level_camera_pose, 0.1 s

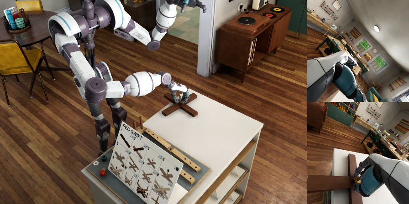R 110 1282 1558, -1 100 -2, 98 1 18, 16, tips 21 41 152, 35 79 154, 8 75 154. L 219 768 1869, 2 12 -99, -100 2 -2, 119, tips 21 14 152, 30 -130 154, 6 -130 154. Base. Camera 1329, -4 64 77, 100 6 0
R527820639499600498598501518016t500500500i500500500m500500500 L555692717502512401400502498119t500500500i500500500m500500500 B500500500

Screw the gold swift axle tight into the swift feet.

R527820640500600498599500484001t504531487i497483494m500486494
